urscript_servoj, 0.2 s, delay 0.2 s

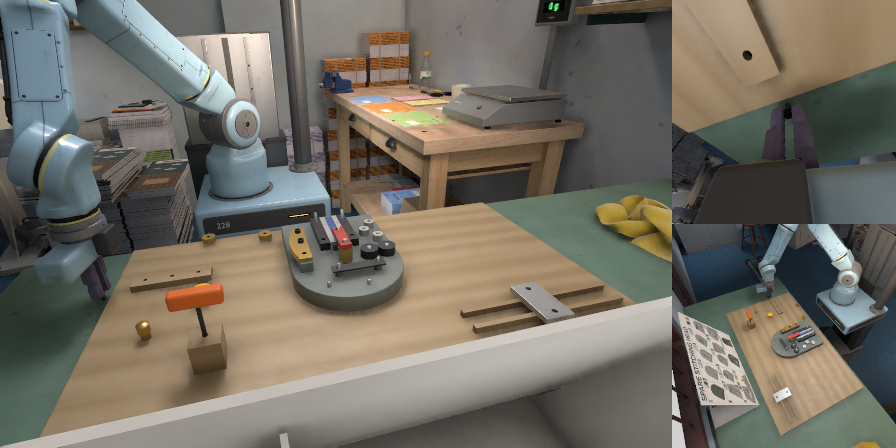R joints 50 41 32 114 -47 41 -85, 475 -210 26, 0 0 -100, 98 -18 0, 9. Torso joints 506. Camera 1021 46 349, -88 19 -44, 23 97 -4
servoj([0.8741, 0.7079, 0.5508, 1.9907, -0.8123, 0.7154, -1.4795])
rq_move(224)
set_torso([0.506])

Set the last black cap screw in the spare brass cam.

servoj([0.8867, 0.6616, 0.6076, 1.9939, -0.8011, 0.7778, -1.5739])
rq_move(255)
